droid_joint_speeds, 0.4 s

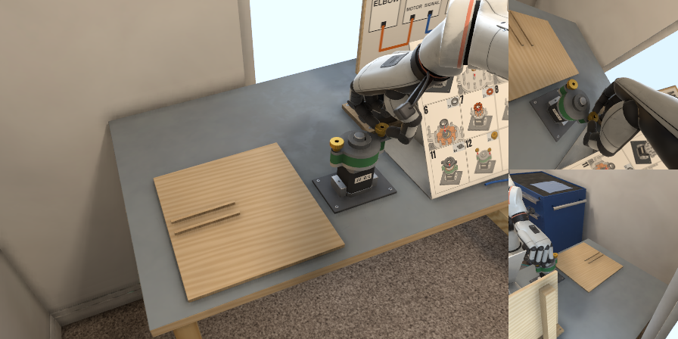R joints 27 -8 113 3 44 -59, 549 -208 123, 3 -26 -97, 99 12 0, 6, tips 24 47 153, 25 86 155, 9 62 97, -14 58 87, -30 57 79. Torso joints 300. Camera 107 315 635, 65 -35 -67, -53 -85 -7

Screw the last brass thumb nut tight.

[-0.30, -0.02, 0.03, -1.21, 0.00, 1.87, 1.00, -0.003, -0.021, 0.009, -0.004, 0.021, 0.010, 0.000, 0.000, -0.015, 0.001, 0.002, -0.012, -0.002, 0.004, -0.011, 0.000]
